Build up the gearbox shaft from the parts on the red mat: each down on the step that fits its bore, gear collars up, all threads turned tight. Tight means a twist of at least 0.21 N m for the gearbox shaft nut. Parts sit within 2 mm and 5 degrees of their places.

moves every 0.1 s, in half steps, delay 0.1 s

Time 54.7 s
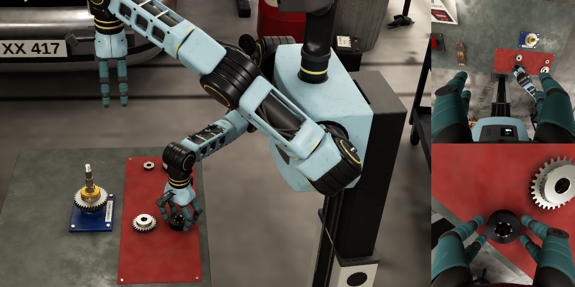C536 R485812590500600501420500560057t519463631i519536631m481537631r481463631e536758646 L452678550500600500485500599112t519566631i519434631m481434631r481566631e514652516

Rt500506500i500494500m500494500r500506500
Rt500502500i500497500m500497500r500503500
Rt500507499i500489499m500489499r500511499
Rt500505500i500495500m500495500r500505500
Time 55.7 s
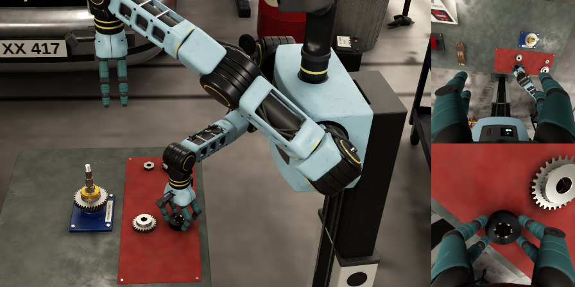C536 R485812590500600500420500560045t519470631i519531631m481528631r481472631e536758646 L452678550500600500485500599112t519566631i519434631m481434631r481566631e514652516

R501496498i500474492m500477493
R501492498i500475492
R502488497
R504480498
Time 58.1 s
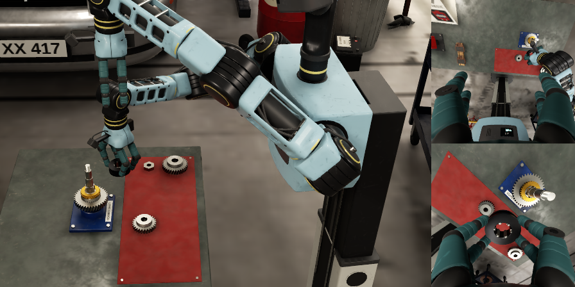C536 R442767596501600500427501569043t519470631i519530631m481527631r481472631e497732647 L452678551500600500485500599112t519566631i519434631m481434631r481566631e514651515

R405456513
R415478511499506502500
R436504507
R459528504
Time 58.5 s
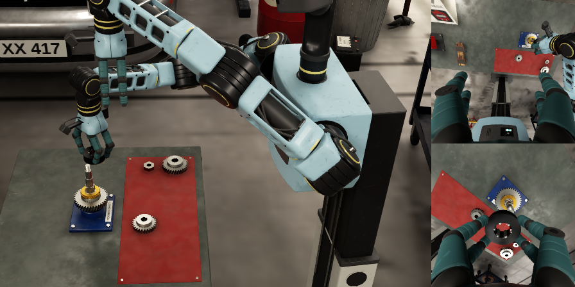C536 R426760598501600500430501571043t519470631i519530631m481527631r481472631e488721641 L452678551500600500485500599112t519566631i519434631m481434631r481566631e514651515

R481542501
R496548500
R503548499501500503500
R505548499
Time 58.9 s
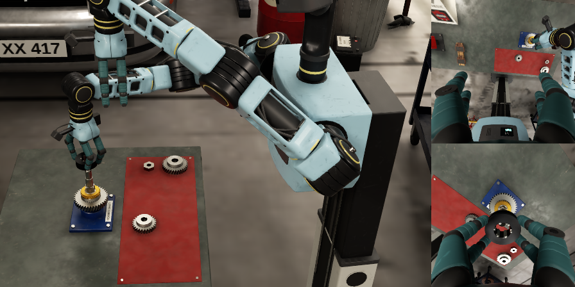C536 R422767599501600500430501572043t519470631i519530631m481527631r481472631e487721638 L452678551500600500485500599112t519566631i519434631m481434631r481566631e514651515

R504546498
R504542498
R504528498
hold
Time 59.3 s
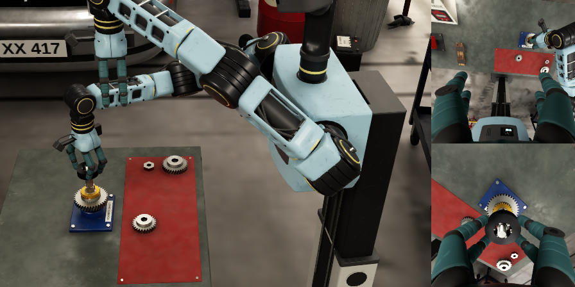C536 R422775599501600500430501572043t519470631i519530631m481527631r481472631e488724637 L452678551500600500485500599112t519566631i519434631m481434631r481566631e514651515

R505502499
Ri501475492m501477493r501523493
hold
hold
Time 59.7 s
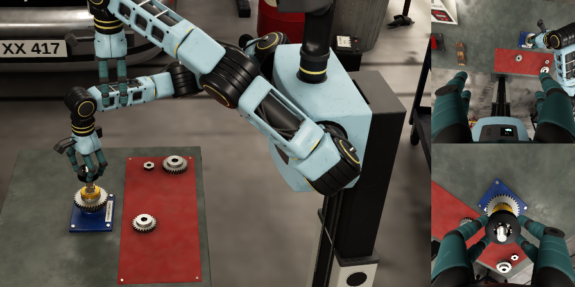C536 R422777599500600500430500572043t519470631i519530631m481527631r481472631e489725637 L452678551500600500485500599112t519566631i519434631m481434631r481566631e514651515

hold
Ri501475492m501478493r501523493
R504494498i501475492m501478493r501523493
Ri501475492m501477493r501523493
Ri501475492m501477493r501523493
Ri501475492m501477493r501523493
Ri501475492m501478493r501523493
Ri501475492m501478493r501523493
Ri501475492m501478493r501523493
Ri501475492m501477493r501523493
R505500499500496500500i502475492m502477493r502523493
R505504499500494500500i502475492m502478493r502523493
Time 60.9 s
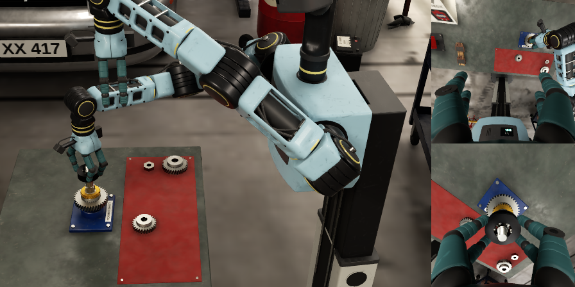C536 R422776599500600500430500572043t519470631i519530631m481527631r481472631e489725637 L452678551500600500485500599112t519566631i519434631m481434631r481566631e514651515

R505508499i502475492m502478493r502523493
R504508498i502475492m502478493r502523493
R504510498i502475492m502477493r502523493
R503510499i502475492m502477493r502523493
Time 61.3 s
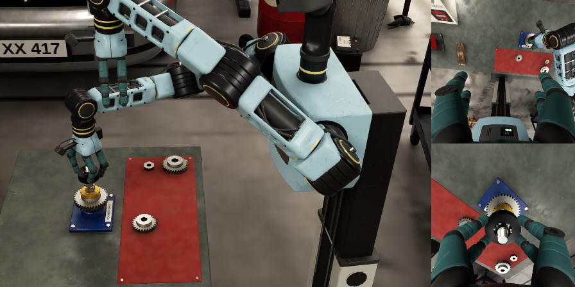C536 R422778599501600500428501570043t519470631i519530631m481527631r481472631e489726637 L452678551500600500485500599112t519566631i519434631m481434631r481566631e514651515

R503510499i502475492m502478493r502523493
R503508499i502475492m502478493r502523493
R504508498t499515496i502475492m502478493r502523493
R504508498i502475492m502478493r502523493
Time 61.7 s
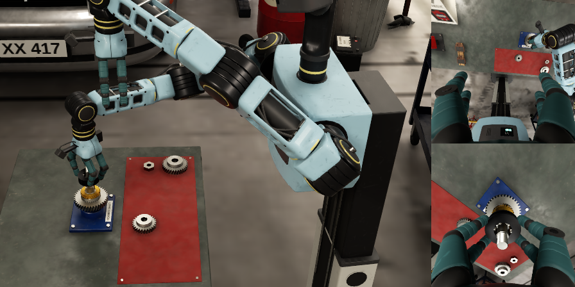C536 R422780599501600500428501570043t519470631i519530631m481527631r481472631e489726636 L452678551500600500485500599112t519566631i519434631m481434631r481566631e514651515

R504510498i502475492m502478493r502523493
R504510498i502475492m502477493r502523493
R504510498i502475492m502477493r502523493
R504510498i502475492m502477493r502523493
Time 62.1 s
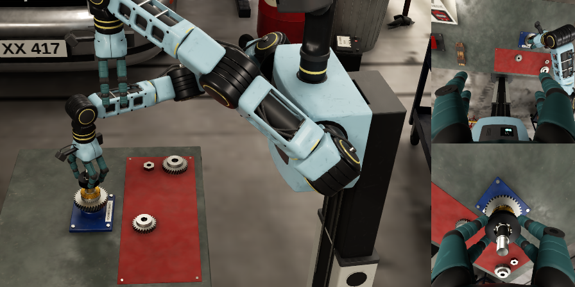C536 R422783599501600500429501570043t519470630i519530631m481527631r481472631e489727636 L452678551500600500485500599112t519566631i519434631m481434631r481566631e514651515

R504510500i502475492m502477493r502523493
R504510500i502475492m502477493r502523493
R503510499i502475492m502477493r502523493
R504510498i502475492m502477493r502523493
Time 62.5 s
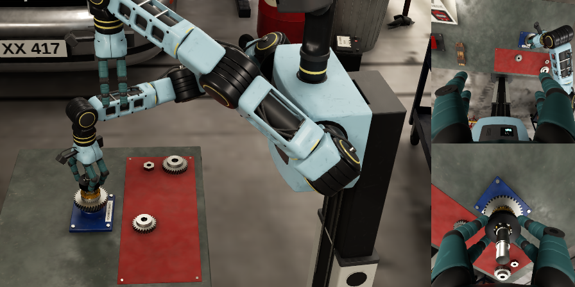C536 R422785599501600500428501570043t519470630i519530631m481527631r481473631e490728635 L452678551500600500485500599112t519566631i519434631m481434631r481566631e514651515

R504510498i502475492m502477493r502523493
R504508498i502475492m502477492r502523492
R503508499i502475492m502477492r502523492
R503508499i502475492m502477493r502523493
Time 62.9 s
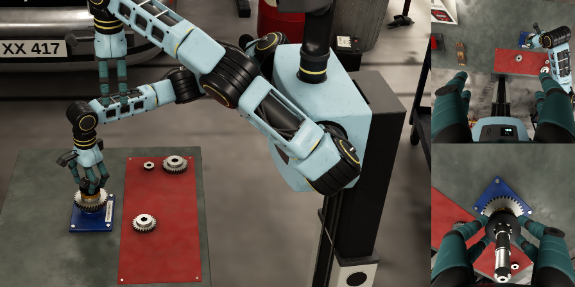C536 R422787599501600500428501570043t519470630i519530631m481527631r481473631e490728635 L452678551500600500485500599112t519566631i519434631m481434631r481566631e514651515

R503510499i502475492m502477493r502523493
R504508498i502475492m502477493r502523493
Ri502475492m502477493r502523493
R505500499t499508498i501487497m501488497r501512497
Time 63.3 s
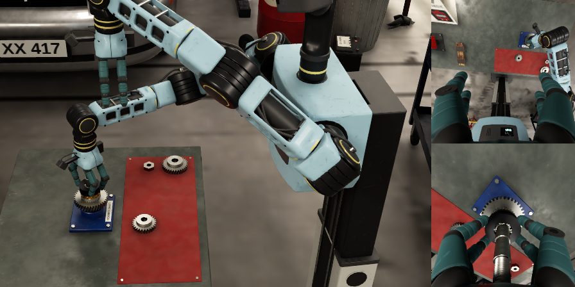C536 R422790599501600500429501570043t519470630i519530631m481527631r481473631e490729634 L452678551500600500485500599112t519566631i519434631m481434631r481566631e514651515

Rt500499500i500499500m500499500r500499500
Rt500498500i500502500m500502500r500498500
Rt500496500i500504500m500504500r500496500
Rt500494500i500506500m500508500r500493500
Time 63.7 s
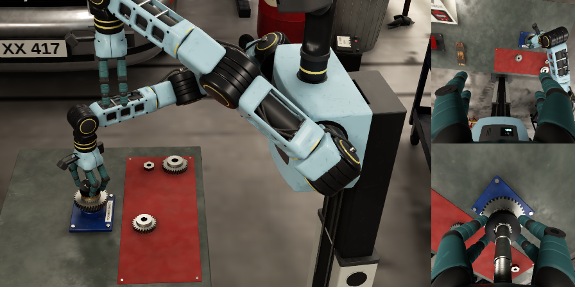C536 R422790599500600500428500570048t519468631i519532631m481529631r481470631e490729634 L452678551500600500485500599112t519566631i519434631m481434631r481566631e514651515

Rt500494500i500506500m500509500r500492500
Rt500497500i500503500m500506500r500495500
Rm500502500
hold
hold
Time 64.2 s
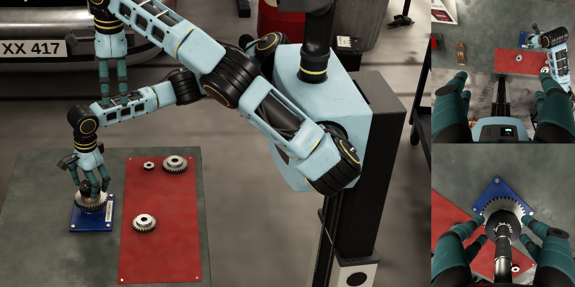C536 R422790599500600500428500570058t519463631i519537631m481537631r481464631e490729634 L452678551500600500485500599112t519566631i519434631m481434631r481566631e514652515

R503472499
R503442499
R503408499e487468515
R504386498t500495500i500506500m500506500r500493500
R510376503500496500500t500489500i500511500m500512500r500488500
